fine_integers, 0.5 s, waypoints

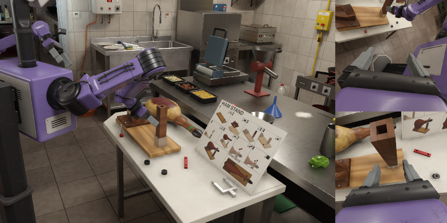R 500 -257 179, 64 -29 -71, -42 -91 -1, 62. L 339 177 425, 7 -73 -68, -81 -44 40, 94. Base. Camera -552 -1065 774, 76 52 -38, 58 -81 4
49976,-25729,17946,27003,-5962,11212,6234,33934,17733,42486,21398,-10470,5418,9400,0,0,0

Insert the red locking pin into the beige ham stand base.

48481,-24984,19646,26989,-5958,11178,6234,33943,17729,42486,21405,-10469,5422,9400,-18,0,1
